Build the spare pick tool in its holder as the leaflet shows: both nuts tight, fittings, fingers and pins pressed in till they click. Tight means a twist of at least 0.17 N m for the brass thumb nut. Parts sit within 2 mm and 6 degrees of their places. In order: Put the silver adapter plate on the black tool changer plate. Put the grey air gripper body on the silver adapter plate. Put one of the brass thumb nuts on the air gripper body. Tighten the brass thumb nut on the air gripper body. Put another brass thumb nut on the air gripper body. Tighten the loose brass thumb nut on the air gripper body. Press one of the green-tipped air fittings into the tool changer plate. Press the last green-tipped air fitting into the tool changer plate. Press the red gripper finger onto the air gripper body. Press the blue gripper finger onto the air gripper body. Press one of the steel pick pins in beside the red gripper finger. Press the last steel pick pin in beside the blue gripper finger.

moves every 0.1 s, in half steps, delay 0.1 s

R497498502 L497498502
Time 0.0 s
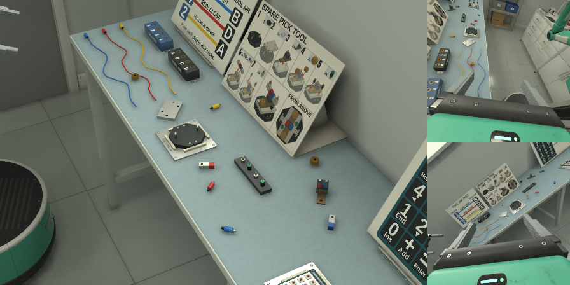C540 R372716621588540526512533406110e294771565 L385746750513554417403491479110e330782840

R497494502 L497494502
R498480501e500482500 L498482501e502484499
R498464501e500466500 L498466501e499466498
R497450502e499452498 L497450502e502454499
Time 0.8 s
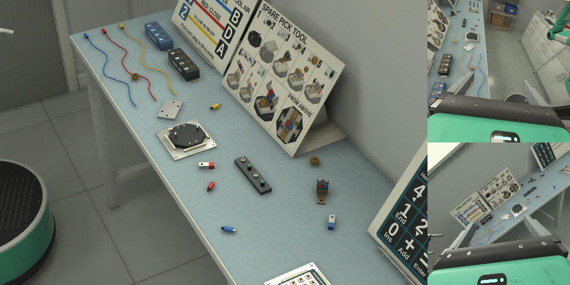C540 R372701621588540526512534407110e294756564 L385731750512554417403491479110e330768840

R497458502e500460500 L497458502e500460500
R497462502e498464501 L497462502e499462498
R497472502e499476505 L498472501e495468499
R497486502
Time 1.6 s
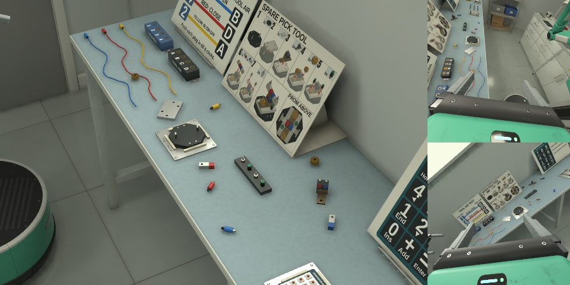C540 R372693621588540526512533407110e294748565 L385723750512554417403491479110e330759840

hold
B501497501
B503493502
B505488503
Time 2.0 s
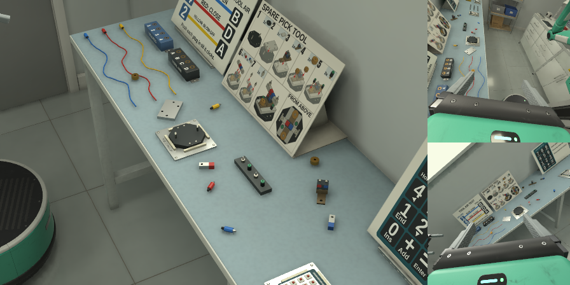C540 R372693620588540526512533406110e295748563 L385723750513554417403491479110e330759839

B507483504
B508478505
B510474507
B512469508
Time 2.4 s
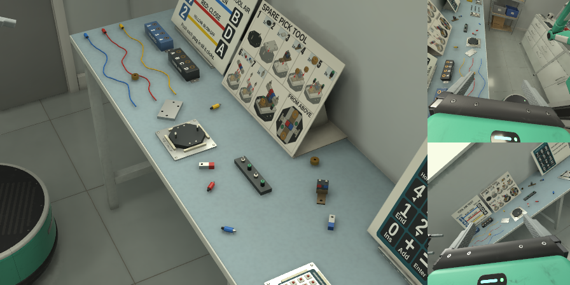C540 R378693613587540527514533407110e301748555 L389723743514554417403491478110e332759832

B514465509
B515461510
B517457511
B519453512
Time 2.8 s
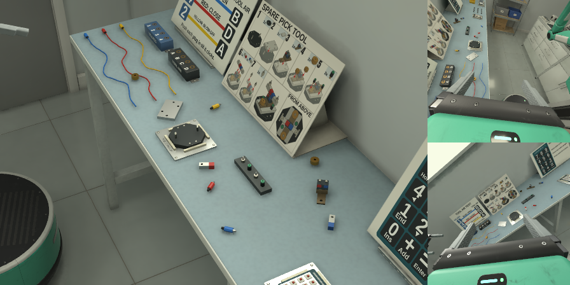C540 R389693601587540530516533407110e314748541 L396723731516554418404491475110e336759818

B520450513
B521447514
B523444514
B524441515
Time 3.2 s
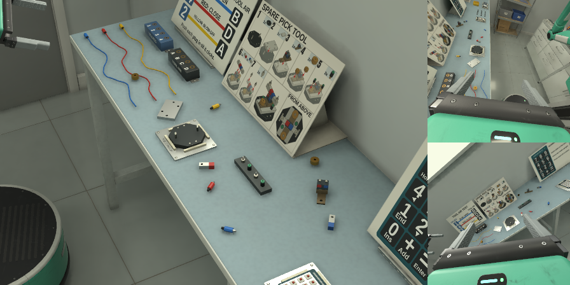C540 R405693585585540533520533408110e332748522 L406723715520554418405491471110e343759800

B525437516
B526436516
B527434517
B527433517
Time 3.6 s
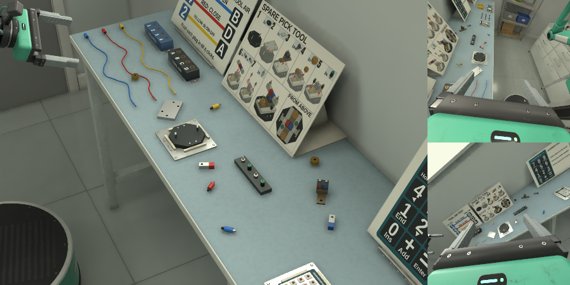C540 R424693566584540537524533409110e355748500 L420723696524554420406491466110e353759778

B527431518
B528431518
B529430518
B529430518
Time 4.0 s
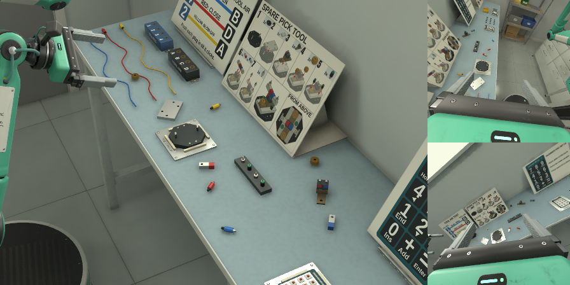C540 R444693549582540541529534410110e374748482 L433723679527554421408491462110e361759760

B528430518
B528430517
B528430517
B528431518
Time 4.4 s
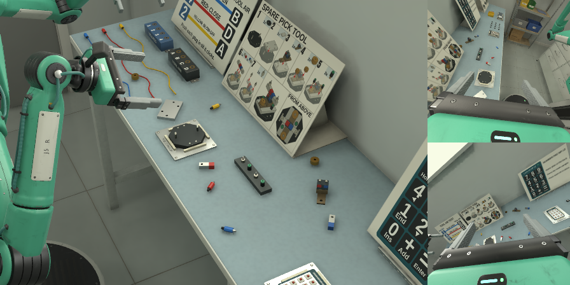C540 R470693528579540546534533412110e408748455 L452723657532554423410491456110e376759731

B527434517
B527435517
B525438516
B524439516
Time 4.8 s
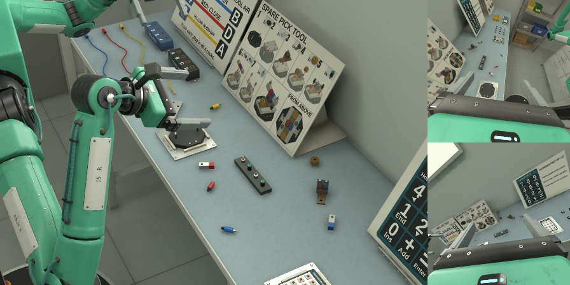C540 R491693514577540550538534414110e429748440 L467723642536555424413491452110e386759715

B523442515
B522445514
B521448513
B520451513
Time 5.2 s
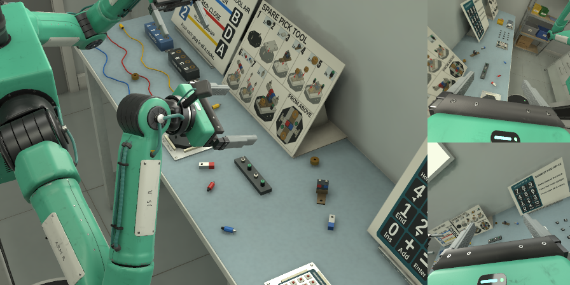C540 R514693500574540553542534416110e458748421 L483723626539555426415491448110e401759693

B518455512
B516459510
B514463509
B513467508
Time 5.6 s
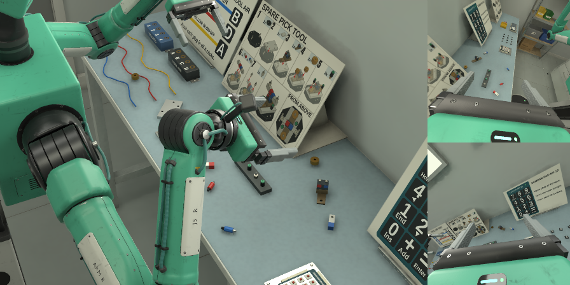C540 R529693491573540556545534417110e476748410 L495723616542555427417491446110e410759681

B511472507
B510476506
B508480505
B506485504
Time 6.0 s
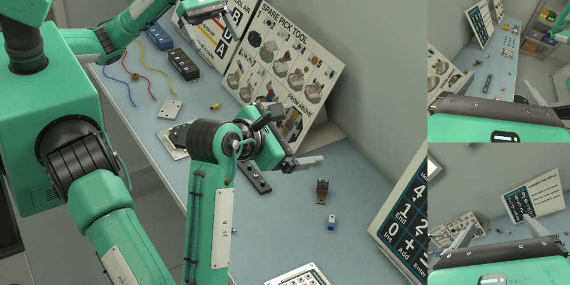C540 R539693486572540557546534418110e487748404 L502723611543554428418491444110e416759673

B504490503
hold
hold
hold
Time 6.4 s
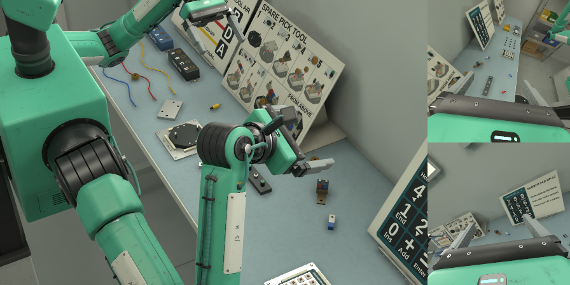C540 R541693484571540557547534418110e490748403 L504723609543555428418491444110e417759672

hold
hold
L498502501500498500466
L489512513499486503500
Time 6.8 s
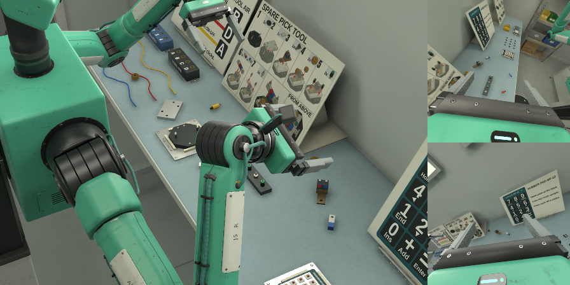C540 R541693485571540557547534418110e490748403 L503724610544555428418491443109e417759672

L478526530500470507500
L469538545502454511500
L463548555501442513500
L464552557501438513500
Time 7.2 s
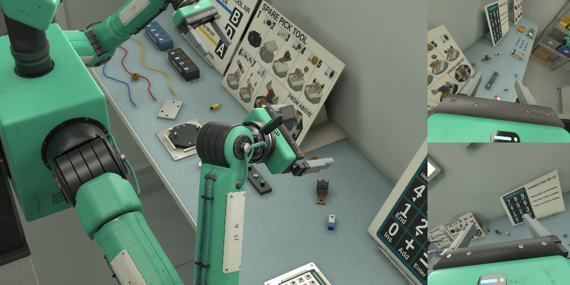C540 R541693485571540557547533418110e490748403 L498731618559559445441486421076e401761676

L465550554501436513500e418504512
L467546553502436515500e436502506
L466546551502438515500e447500504
L464546552501438513500
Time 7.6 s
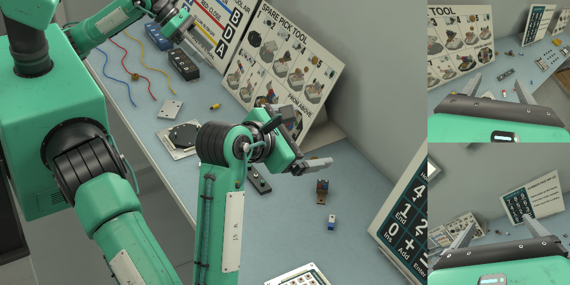C540 R541693485571540557547533418110e490748403 L492741628571565473479482404076e388761678

L462546553499436514500
L461544552500436516500
L460544550502436515500
L460544550502436515500
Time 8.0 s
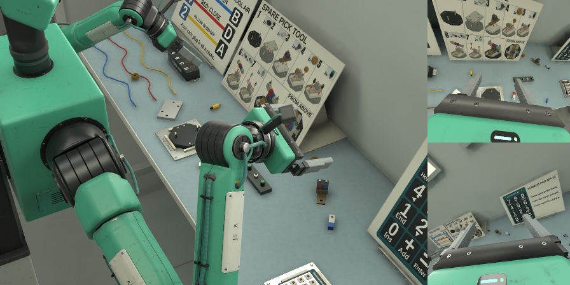C540 R540693485571540557547533418110e490748403 L484751639568573506526482405076e380761678

L458546551500436516500e504498502
L456550550500436516500e499472517
L451554551502436515500e494454525
L449558552502438515500e493452523
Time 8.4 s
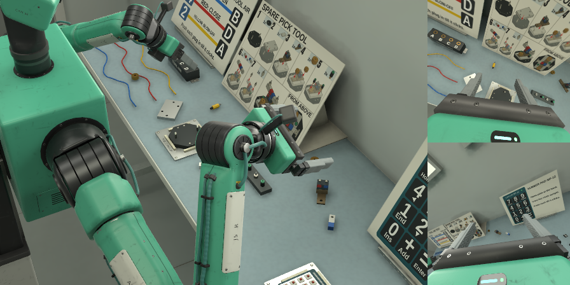C540 R541693485571540557547533418110e490748403 L474763652547580538573489432076e379757680

L450566549499440514500e494456520
L453572545500446512500e491462517
L458576539500454512500e493466516
L470574528501468509500e496478509
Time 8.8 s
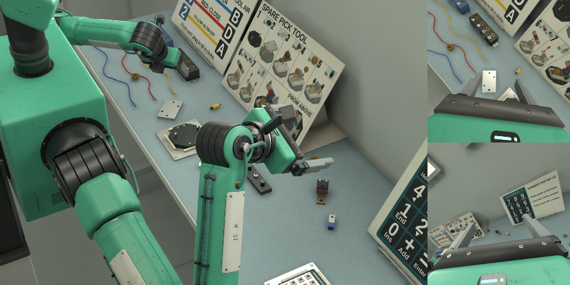C540 R541693485571540557547533418110e490748403 L465779661521583552594498466076e376748684

L480570517500480504500
L488556507
L496536500
L498520501
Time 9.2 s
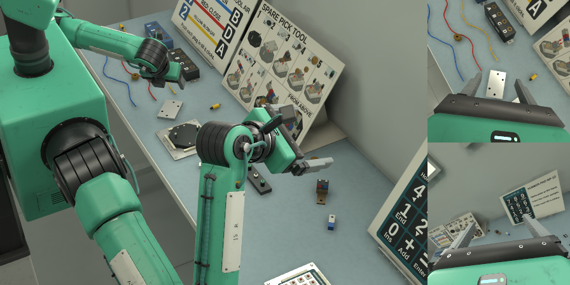C540 R541693485571540557547533418110e490748403 L462791664514583554597500475076e375749684

L499512498
hold
hold
L498498501
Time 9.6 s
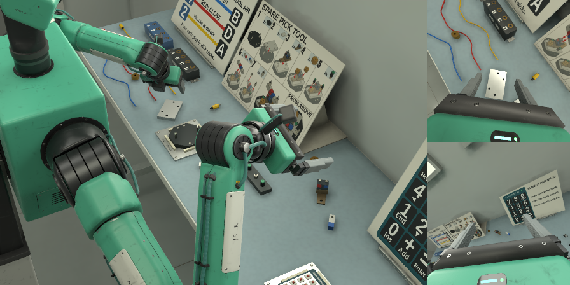C540 R541693485571540557547533418110e490748403 L462793664514583553597500474076e375750683

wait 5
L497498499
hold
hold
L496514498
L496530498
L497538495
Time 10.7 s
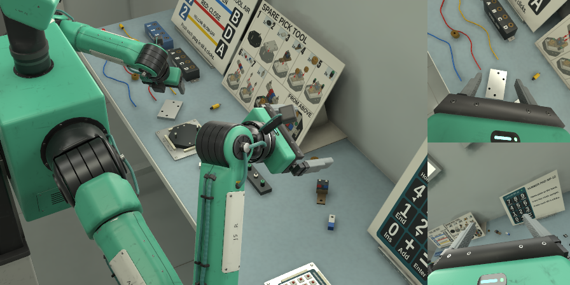C540 R541693485571540557547533418110e490748403 L462795664514583553597500474076e374750683

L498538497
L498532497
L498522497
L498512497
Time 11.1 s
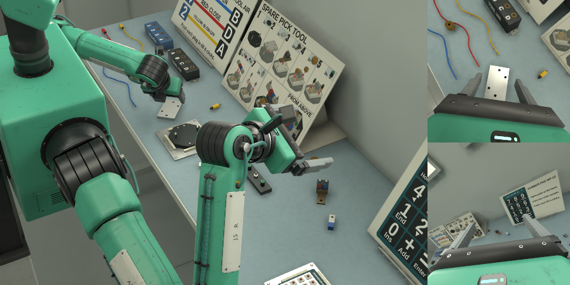C540 R541693485571540557547533418110e490748403 L462803663514583553597500474076e374753682

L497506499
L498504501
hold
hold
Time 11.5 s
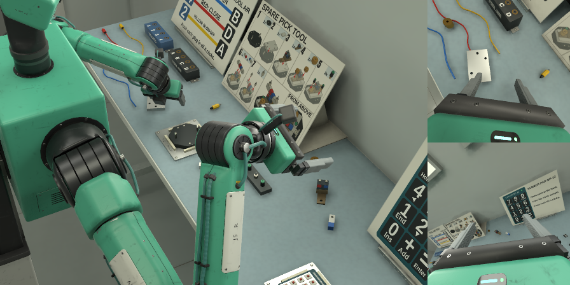C540 R541693485571540557547533418110e490748403 L462804663514583553597500474076e374754681

hold
hold
L491484505496496500500
L482474513489490502500
L468478531480478502500
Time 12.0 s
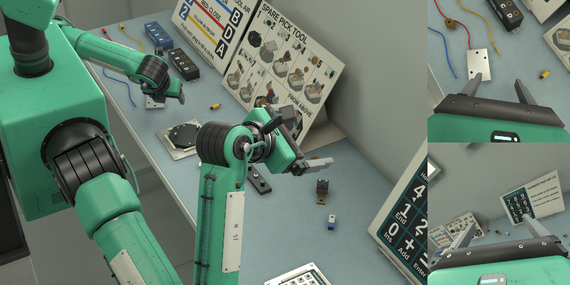C540 R541693485571540557547533418110e490748403 L461802664513585552597499477076e373753682

L454488544472468503500
L454500544471468501500
L462510534476474503500
L477516521485484502500
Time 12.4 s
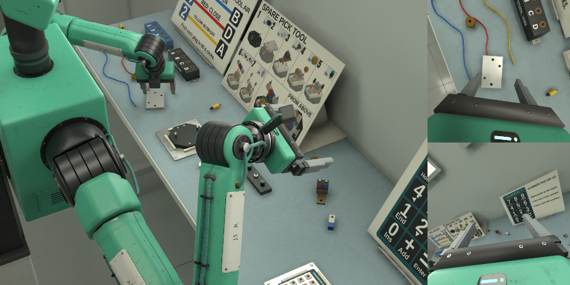C540 R540693485571540557547533418110e490748403 L452802673501594535600499499076e363744684

L489518509
L495514503498498501500
L498508501
hold
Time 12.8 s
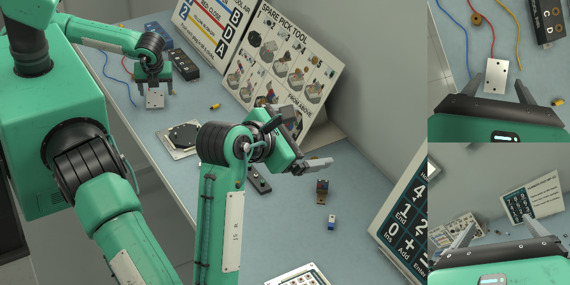C540 R541693485571540557547533418110e490748403 L451805674499595531600500503076e362743684

hold
L497500499
hold
hold
hold
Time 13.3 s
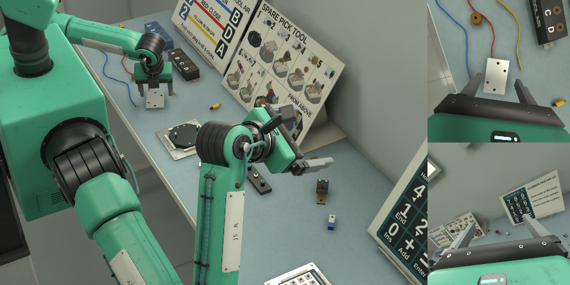C540 R541693485571540557547533418110e490748403 L451805674499595532600500503076e362744684

L493508504500498500500
L488520507500494500500
L490526506
L495524503
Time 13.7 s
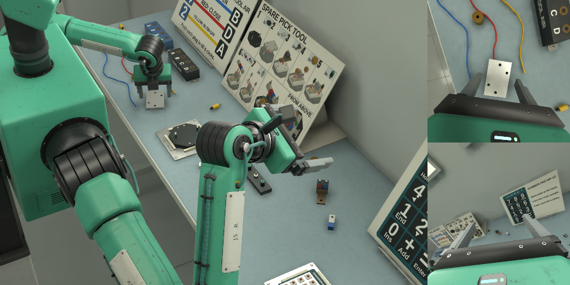C540 R541693485571540557547533418110e490748403 L449809675498595531600500505076e361744684

R497498499 L497518499
L497510499e503500501
Le502494503
hold
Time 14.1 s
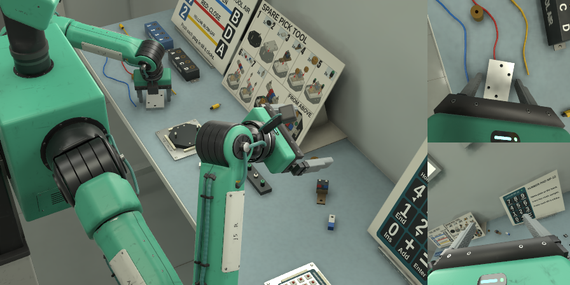C540 R541693485571540557547533418110e490748403 L449812675498595532600500505076e361744684

L499498498
hold
L499498498500500500467
hold
hold
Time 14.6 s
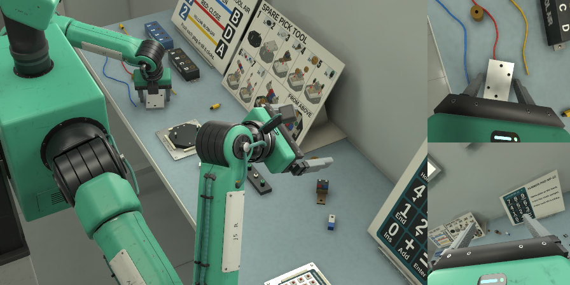C540 R541693485571540557547533418110e490748403 L449812675498595532600501505059e361744684

hold
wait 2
L497484499
L499466498
L502446492501504497500
